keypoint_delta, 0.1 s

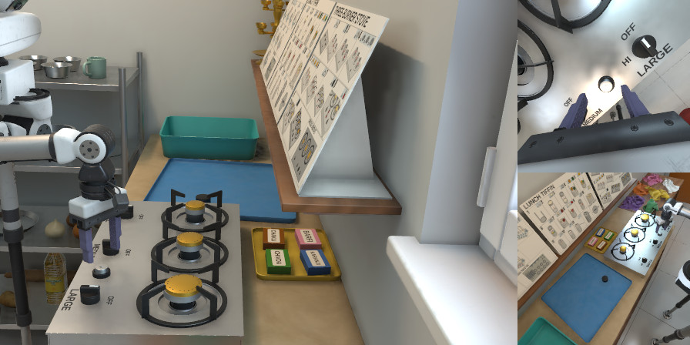R -291 546 1041, 2 100 1, -54 1 -84, 61. Base. Camera 667, 2 33 94, 100 -5 0

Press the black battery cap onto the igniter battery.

R511470540500500499500500499 B500500500
